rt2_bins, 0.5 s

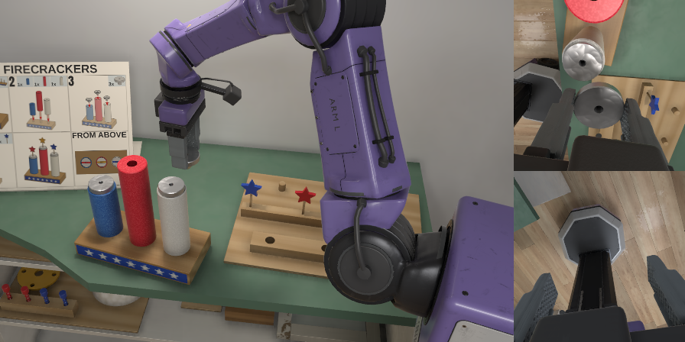R 325 -108 362, 0 0 -100, 0 -100 0, 94. L 308 620 274, 0 0 -100, 100 9 0, 49. Base. Camera -399 226 894, 73 26 -64, 36 -93 3

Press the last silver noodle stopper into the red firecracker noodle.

0 128 128 128 128 128 128 0 109 185 153 128 129 124 150 128 128 128
